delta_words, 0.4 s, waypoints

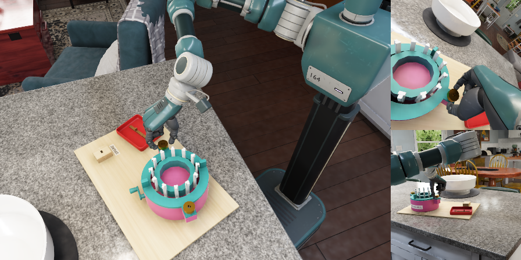R -92 613 494, 3 100 -6, -92 0 -40, 18, tips 15 24 124, 15 70 125, 6 44 67, -10 42 59, -22 40 53. Base. Camera 721, 0 75 66, 100 1 0

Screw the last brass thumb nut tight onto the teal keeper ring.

R right 0 tipnear 1 ccw 37 tipleft 2 open 1t500499500m500500506r500500505l500499506 B500500500
